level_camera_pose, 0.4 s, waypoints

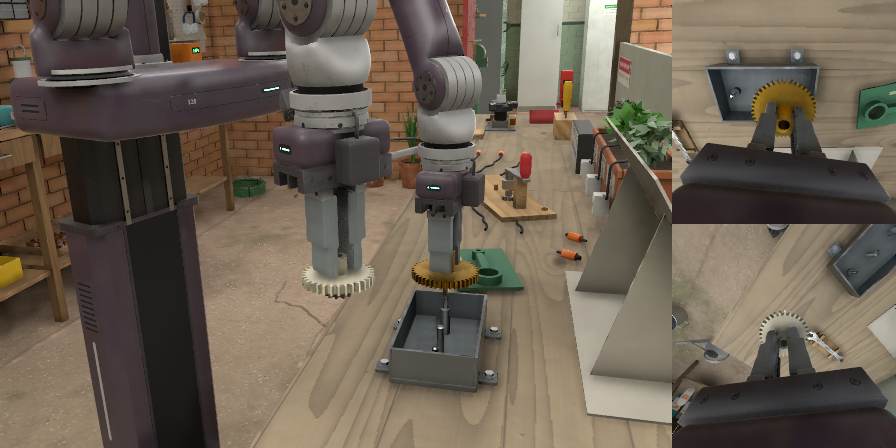R -7 204 545, 0 100 1, 81 0 59, 17. L 131 298 775, 0 100 0, 45 0 89, 23. Base. Camera 416, -1 30 95, 100 4 0
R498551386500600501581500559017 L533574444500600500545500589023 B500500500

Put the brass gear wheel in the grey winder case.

R498551386500600501581500559000 L533582445500600500545500589013
